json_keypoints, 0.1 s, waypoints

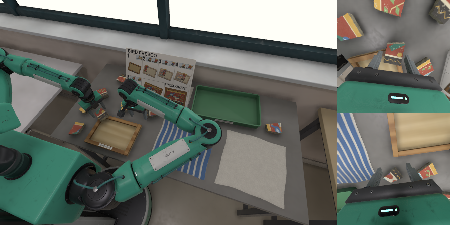R 455 -174 112, 0 -1 -100, -2 100 -1, 69. L 438 83 70, 1 0 -100, 91 -42 1, 64. Base. Camera 73 -499 838, 51 20 -84, 30 -95 -4
{"right": {"points": [454.5, -172.8, 232.1, 455.8, -218.9, 112.6, 454.2, -129.5, 111.6]}, "left": {"points": [437.2, 83.4, 189.7, 476.4, 65.3, 70.1, 400.3, 100.8, 69.3]}, "base": [0.0, 0.0, 0.000]}

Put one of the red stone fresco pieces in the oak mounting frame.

{"right": {"points": [454.4, -172.9, 232.3, 455.7, -219.0, 112.8, 454.1, -129.6, 111.8]}, "left": {"points": [437.3, 82.9, 171.4, 474.5, 65.9, 51.7, 402.1, 100.1, 51.1]}, "base": [0.0, 0.8, 0.001]}
